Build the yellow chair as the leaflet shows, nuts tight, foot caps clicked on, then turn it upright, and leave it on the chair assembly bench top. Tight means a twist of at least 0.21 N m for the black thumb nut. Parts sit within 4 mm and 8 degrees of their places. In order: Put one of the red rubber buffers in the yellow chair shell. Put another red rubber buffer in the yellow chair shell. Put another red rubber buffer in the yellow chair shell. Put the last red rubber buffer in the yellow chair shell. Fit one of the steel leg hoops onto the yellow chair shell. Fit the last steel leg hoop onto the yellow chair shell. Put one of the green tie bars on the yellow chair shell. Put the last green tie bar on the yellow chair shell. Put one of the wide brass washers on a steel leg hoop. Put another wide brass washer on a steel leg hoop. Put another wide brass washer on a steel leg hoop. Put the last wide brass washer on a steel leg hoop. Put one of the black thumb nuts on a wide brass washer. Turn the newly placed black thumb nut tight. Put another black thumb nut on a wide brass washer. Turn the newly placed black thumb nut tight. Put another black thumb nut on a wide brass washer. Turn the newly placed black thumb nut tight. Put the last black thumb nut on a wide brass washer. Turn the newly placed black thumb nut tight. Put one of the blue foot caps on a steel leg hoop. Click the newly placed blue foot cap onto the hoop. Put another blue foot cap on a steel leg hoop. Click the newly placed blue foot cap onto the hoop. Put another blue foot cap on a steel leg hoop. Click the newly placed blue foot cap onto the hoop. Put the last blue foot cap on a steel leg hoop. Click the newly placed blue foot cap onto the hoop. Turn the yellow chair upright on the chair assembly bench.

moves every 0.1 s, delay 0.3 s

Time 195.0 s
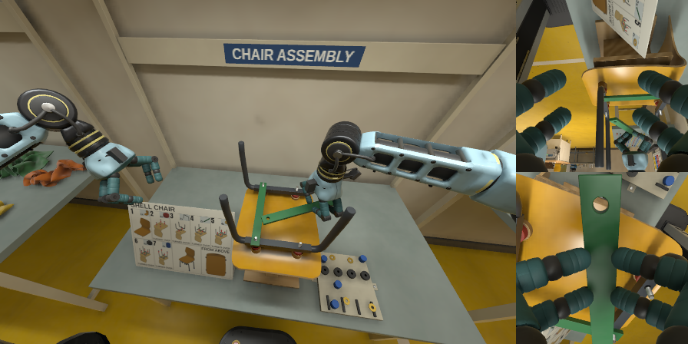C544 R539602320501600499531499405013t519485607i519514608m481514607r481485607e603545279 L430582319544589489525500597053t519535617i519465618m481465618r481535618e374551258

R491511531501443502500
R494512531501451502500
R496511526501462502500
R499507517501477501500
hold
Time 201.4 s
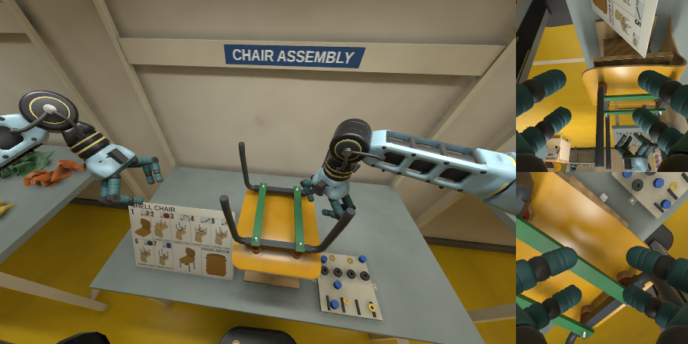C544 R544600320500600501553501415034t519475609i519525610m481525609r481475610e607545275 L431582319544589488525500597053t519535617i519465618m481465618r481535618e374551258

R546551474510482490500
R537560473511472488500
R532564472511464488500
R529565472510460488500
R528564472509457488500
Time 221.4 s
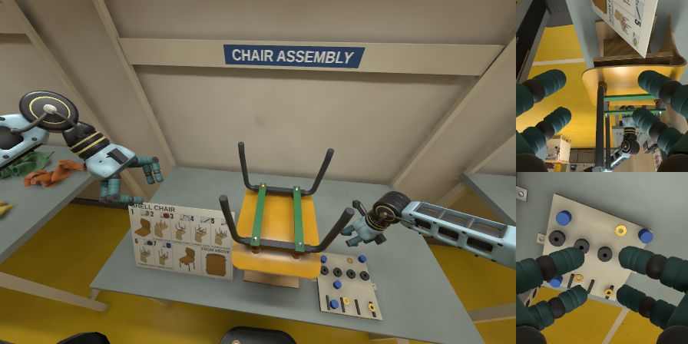C544 R588652318498600506597501526023t519480609i519520609m481520609r481480609e621561253 L430582319544589489525500597053t519535617i519465618m481465618r481535618e374551258

R508562500502483499500e479529520
R503549500502488499500
R501530499
R499515499501497500500
hold
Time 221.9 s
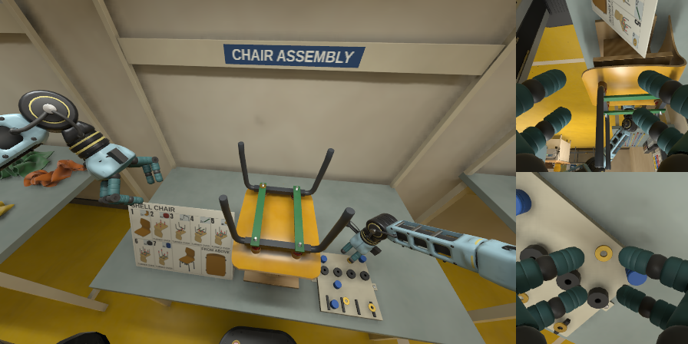C544 R595680318496600505583501556023t519480609i519520609m481520609r481480609e614572261 L430582319544589489525500597053t519535617i519465618m481465618r481535618e374551258

R499501500
hold
hold
hold
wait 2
R499500500
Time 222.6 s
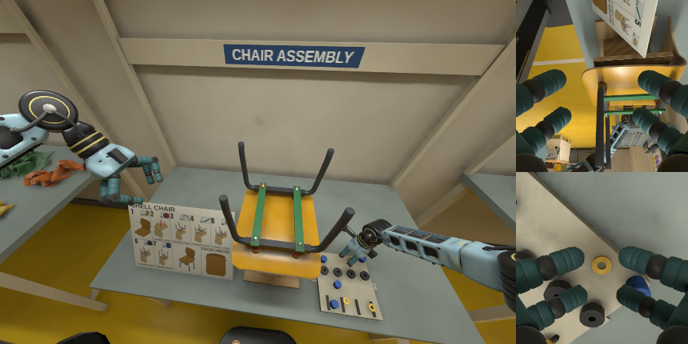C544 R595686318496600505581500559023t519480609i519520609m481520609r481480609e611576263 L430582319544589489525500597053t519535617i519465618m481465618r481535618e374551258

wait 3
R500499499
hold
hold
R500507499
R500515499
R500521499
R500522499
R501520499
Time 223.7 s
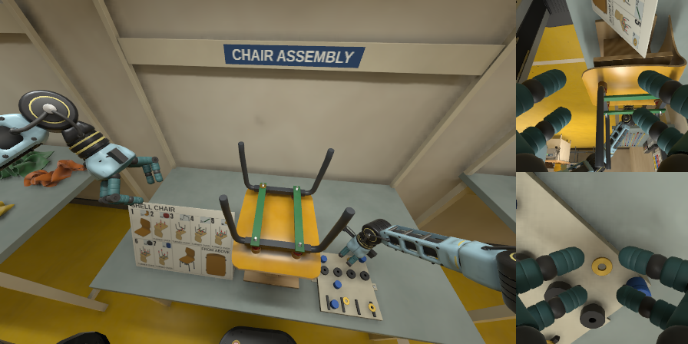C544 R595686319496600505581500559023t519480609i519520609m481520609r481480609e611577263 L430582319544589489525500597053t519535617i519465618m481465618r481535618e374551258

R500518498
hold
R500506499
hold
Rt500505500i500495500m500495500r500505500
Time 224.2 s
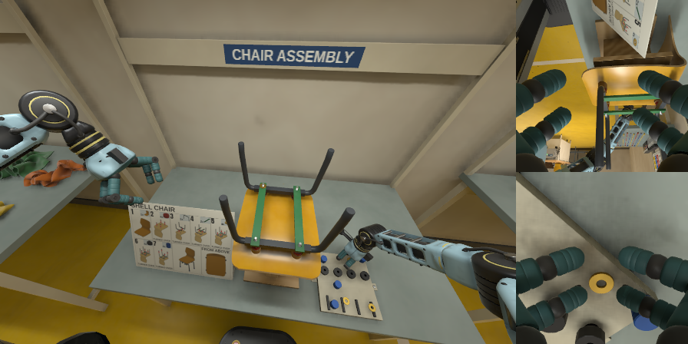C544 R595694318496600505581501559023t519480609i519520609m481520609r481480609e606582265 L430582319544589489525500597053t519535617i519465618m481465618r481535618e374551258

hold
Rt500505500i500495500m500495500r500505500
Rt500505500i500495500m500495500r500505500
Rt500505500i500495500m500499500r500501500
Rt500505500i500495500m500501500r500499500
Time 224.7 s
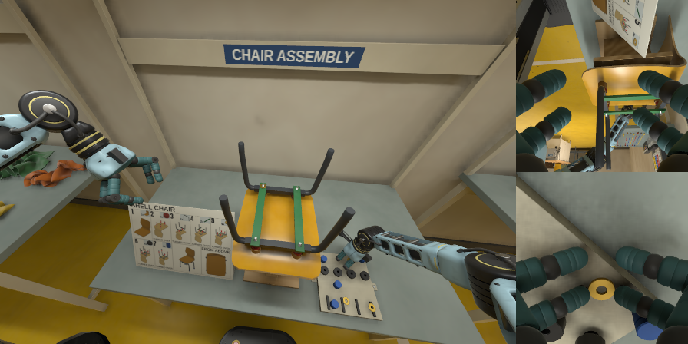C544 R595696319496600505581500559016t519484609i519516609m481516609r481483609e605583266 L430582319544589489525500597053t519535617i519465618m481465618r481535618e374551258

Rt500505500i500495500m500501500
Rt500505500i500495500r500499500
Rt500505500i500495500
Rt500501499i500498498m500497499r500503499
Rt500501499i500497498m500496499r500505499
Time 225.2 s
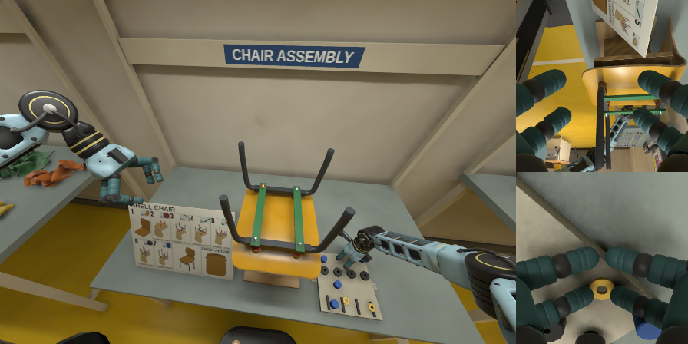C544 R595696319496600505581500559003t519490609i519510609m481515609r481485609e605583266 L430582319544589489525500597053t519535617i519465618m481465618r481535618e374551258

Rm500495499
hold
Rm500496498
Ri500498498r500504498
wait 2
R500497499
R500493499
R500488500
R500484500
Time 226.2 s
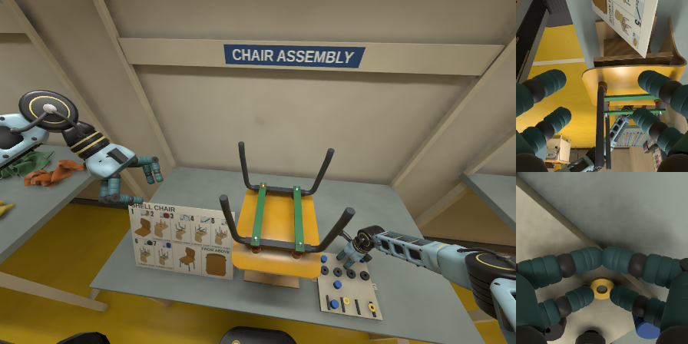C544 R595696319496600505581500559000t519494609i519507609m481514609r481486609e606583266 L430582319544589489525500597053t519535617i519465618m481465618r481535618e374551258

R500479500
R500475499
R500472499
R500473498t500501499
R500480499
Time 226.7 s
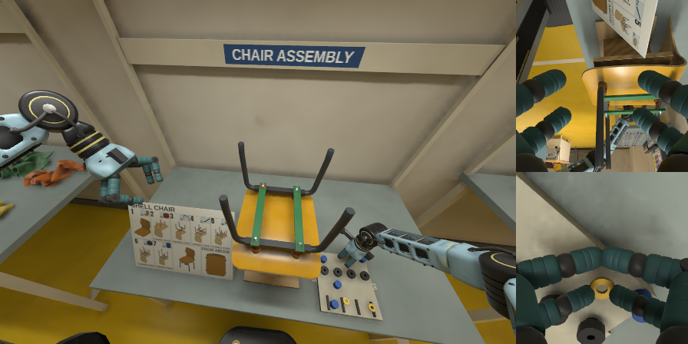C544 R595690319496600506581500559000t519494609i519507609m481514609r481486609e608580265 L430582319544589489525500597053t519535617i519465618m481465618r481535618e374551258

hold
hold
hold
hold
R500493499
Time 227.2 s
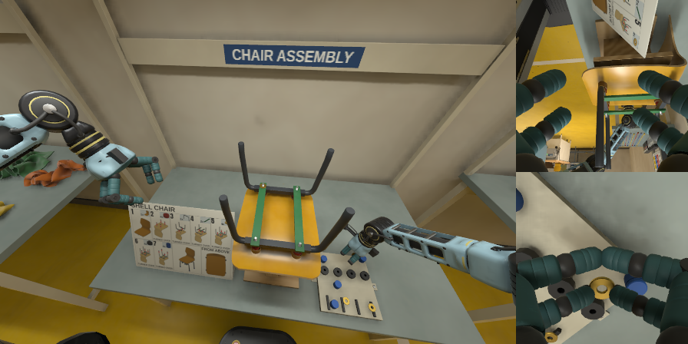C544 R595682319496600506581500559000t519494609i519507609m481514609r481486609e612575262 L430582319544589489525500597053t519535617i519465618m481465618r481535618e374551258

R499487500
R498478501t500500499
R496472502
R495467502500499500500
R495464503
R494463503i500499499
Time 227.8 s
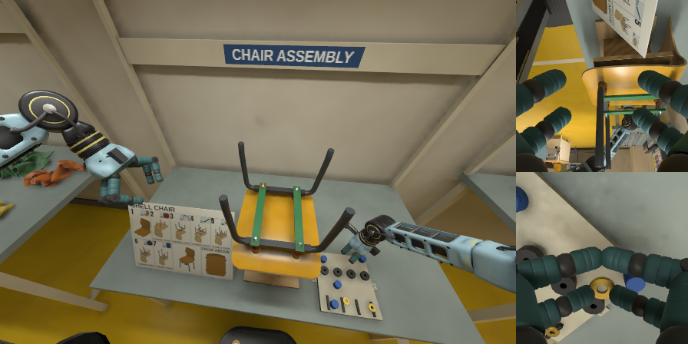C544 R595680319496600505581500559000t519494609i519507609m481514609r481486609e614573261 L430582319544589489525500597053t519535617i519465618m481465618r481535618e374551258

R494462503499499500500t500501500e506483497
R493462504
R493462503499499500500
R492462503
R492462502500499500500i500498499
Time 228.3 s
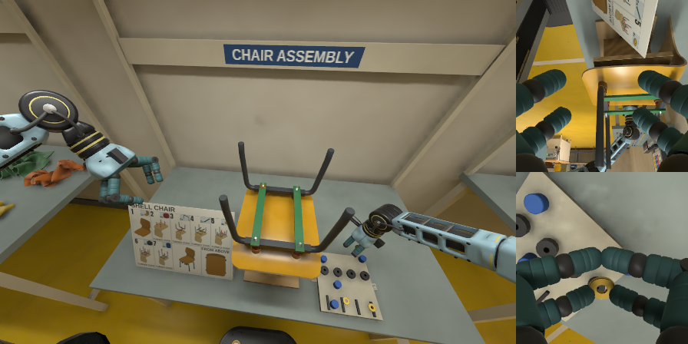C544 R593667320496600506580500560000t519493608i519506609m481514609r481486609e617567258 L430582319544589488525500597053t519535617i519465618m481465618r481535618e374551258

R490463501
R490463500500499500500t500502499
R488463500499499500500
R488464498
R487464498499499500500t500501499
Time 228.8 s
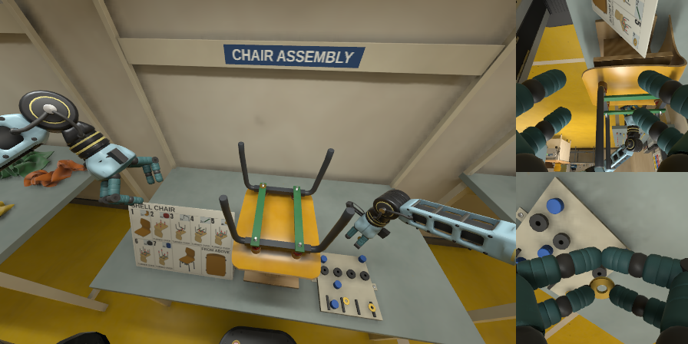C544 R590652322496600505579500561000t519493609i519507609m481514609r481486609e619561256 L430582319544589488525500597053t519535617i519465618m481465618r481535618e374551258

R486465497
R484465497
R484465496500499500500
R484465496
R484465496e499489504
